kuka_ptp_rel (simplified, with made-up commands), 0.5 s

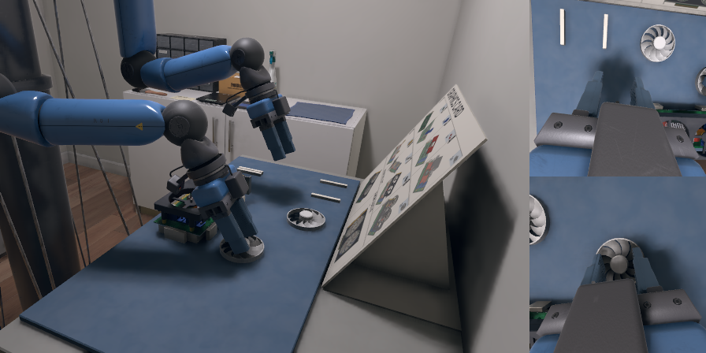R joints -22 0 93 -7 -65 16, 517 -70 887, 48 7 -87, 13 -99 0, 43. L joints -5 -6 114 0 -80 0, 498 176 969, 47 -5 -88, -9 -100 0, 44. Torso joints 802. Base. Camera 738 -577 1253, -32 86 -41, 93 37 6

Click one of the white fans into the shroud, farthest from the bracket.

R: PTP_REL {A1 -0.07, A2 -0.05, A3 -0.06, A4 -0.07, A5 0.14, A6 0.11}
R: GRIP(0.6)
